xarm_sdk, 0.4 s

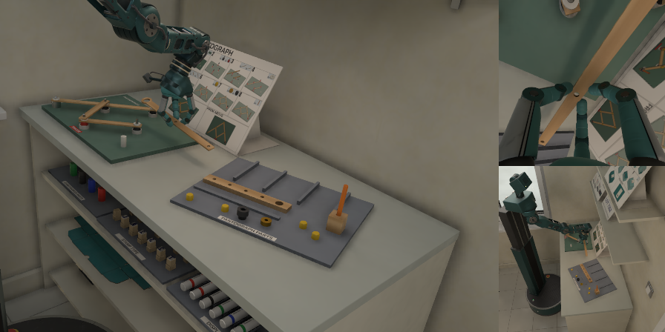R 409 369 863, 10 17 -98, 87 46 16, 26, tips 0 -25 153, 18 10 151, -15 9 152. Base. Camera 163 -1002 1393, 31 85 -43, 95 -28 12
arm.set_servo_cartesian([409.3, 368.7, 862.9, 170.5, -5.8, 118.7])
arm.set_gripper_position(149)
arm.move_thumb(0.0, -25.3, 152.5)
arm.move_index(17.9, 10.3, 151.4)
arm.move_middle(-15.4, 8.9, 152.3)
base.move(0.0, 0.0, 0.0)

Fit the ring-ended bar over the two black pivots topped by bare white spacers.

arm.set_servo_cartesian([396.8, 382.9, 865.0, 169.5, -2.7, 135.7])
arm.set_gripper_position(61)
arm.move_thumb(0.0, -19.7, 150.6)
arm.move_index(18.1, 6.5, 150.8)
arm.move_middle(-13.1, 4.7, 150.6)
base.move(-0.1, 0.0, 0.0)
